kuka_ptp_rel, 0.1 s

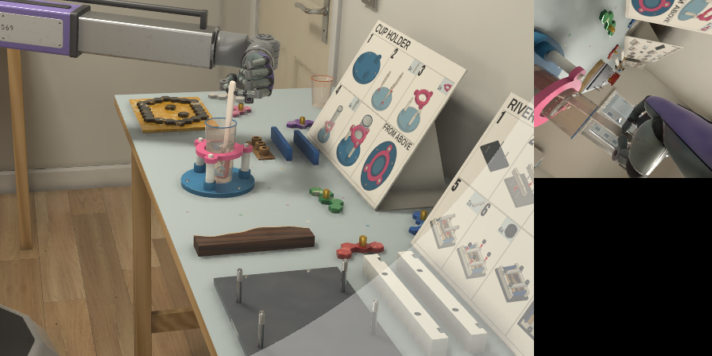R joints 5 87 264 -89 -92 4, 734 -285 189, -69 -72 -2, 72 -69 0, 0, tips 17 37 104, 19 58 104, 7 33 70, -8 29 64, -17 31 56. Torso joints 600. Base. Camera 817 -1889 659, 0 93 -37, 100 2 4

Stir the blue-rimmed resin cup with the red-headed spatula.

PTP_REL {A1 0.07, A2 -0.04, A3 -10.0, A4 0.00, A5 0.07, A6 0.04}
